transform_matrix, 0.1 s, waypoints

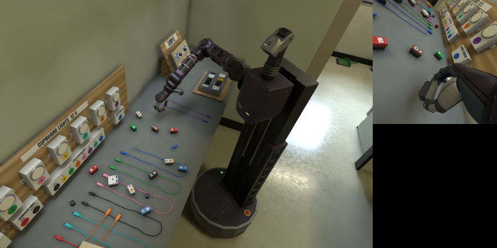R 397 -399 68, 1 -8 -100, 97 25 -1, 39, tips 12 13 104, 20 65 105, 6 65 105, -9 35 47, -18 35 43. Base. Camera 798 639 1026, -36 -62 -70, -91 41 10
matrix: -0.247 0.969 0.012 0.397 0.966 0.247 -0.080 -0.399 -0.081 -0.008 -0.997 0.068; gripper: 0.039; thumb: 0.012 0.013 0.104; index: 0.020 0.065 0.105; middle: 0.006 0.065 0.105; ring: -0.009 0.035 0.047; little: -0.018 0.035 0.043
base: 0.000 0.000 0.000

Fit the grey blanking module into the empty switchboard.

matrix: -0.235 0.969 0.078 0.402 0.912 0.248 -0.328 -0.394 -0.337 -0.006 -0.941 0.071; gripper: 0.025; thumb: 0.013 0.026 0.102; index: 0.019 0.057 0.104; middle: 0.006 0.060 0.104; ring: -0.009 0.034 0.048; little: -0.018 0.034 0.043
